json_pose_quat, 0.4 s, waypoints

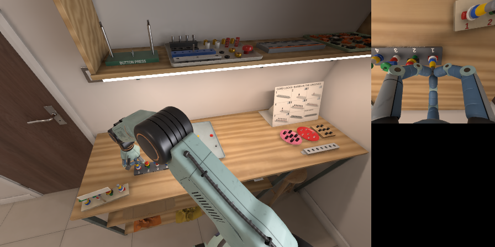R 465 407 90, 0 1 -100, 46 89 1, 6, tips 0 -12 132, 9 5 132, -10 6 132. Base. Camera 48 197 774, 70 -11 -71, -16 -99 0
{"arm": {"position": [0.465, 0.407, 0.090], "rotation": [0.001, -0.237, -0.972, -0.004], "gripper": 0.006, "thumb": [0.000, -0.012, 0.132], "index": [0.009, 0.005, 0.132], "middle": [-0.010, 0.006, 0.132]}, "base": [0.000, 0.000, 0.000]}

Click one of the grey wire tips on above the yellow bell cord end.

{"arm": {"position": [0.465, 0.407, 0.086], "gripper": 0.000, "thumb": [0.000, -0.007, 0.129], "index": [0.006, 0.003, 0.130], "middle": [-0.005, -0.001, 0.127]}}
